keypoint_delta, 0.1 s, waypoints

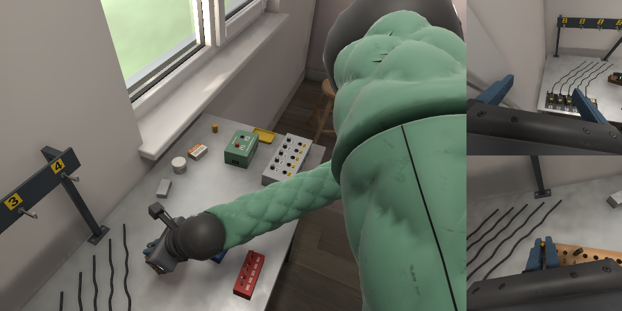R -204 644 352, -67 70 25, 35 0 94, 7. L -101 295 -171, -78 58 21, 41 22 88, 110. Camera 711, -1 69 72, 100 1 0

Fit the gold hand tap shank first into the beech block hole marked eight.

R501498501502501505498501493 L500500500500499500500499500
